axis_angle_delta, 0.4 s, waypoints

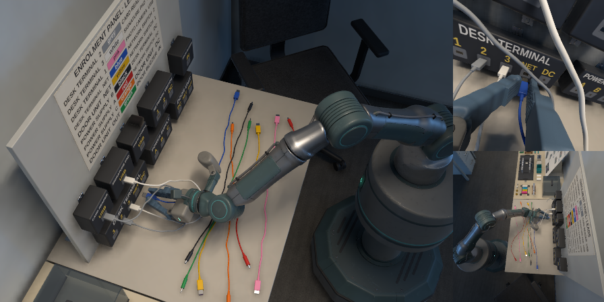R 660 539 60, 93 13 -35, 17 -98 8, 15. Base. Camera 117 1003 1254, 30 -48 -82, -86 -52 -1

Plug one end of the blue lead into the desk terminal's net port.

position: 1.5 0.3 0.1; rotation: -0.45 0.72 0.53 0.6; gripper: 0.0
base: 0.0 0.0 0.0
